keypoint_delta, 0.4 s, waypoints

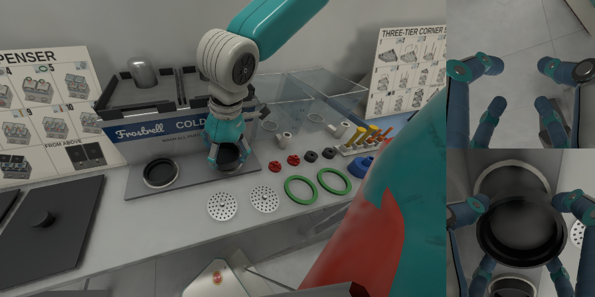R 3 285 253, -2 100 6, -48 4 -88, 74, tips 0 -44 123, 45 0 123, 0 44 123, -43 0 123. L -455 150 -202, -1 100 1, 77 0 64, 45, tips 0 30 123, 29 0 123, 0 -29 123, -29 0 123. Base. Head -40 47. Camera 1094, 0 73 68, 100 0 0

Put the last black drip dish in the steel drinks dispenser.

R509516514493500490506500517t500513498i479498496m501479496r519498496 L499501501506499502499500496t500500500i501500500m500499500r499500500 B500500500
